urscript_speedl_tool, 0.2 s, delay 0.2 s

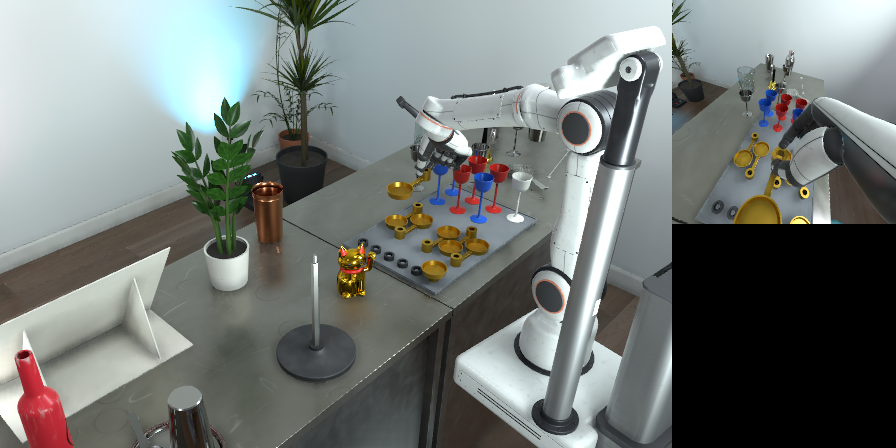R 249 839 1647, -28 91 30, 72 -1 70, 10, tips 22 43 176, 23 87 178, 9 63 89, -14 60 80, -31 60 72. Base. Camera 1115, 0 53 85, 100 0 0

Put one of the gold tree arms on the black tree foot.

speedl(in_tool([-0.022, -0.243, -0.107, -0.03, -0.02, 0.03]), a=5)
rq_move(255)
set_thumb([0.000, 0.000, 0.000])
set_index([0.000, 0.000, 0.000])
set_middle([0.000, 0.000, 0.000])
set_ring([0.000, 0.000, 0.000])
set_little([0.000, 0.000, 0.000])
set_base([0.000, 0.000, 0.00])
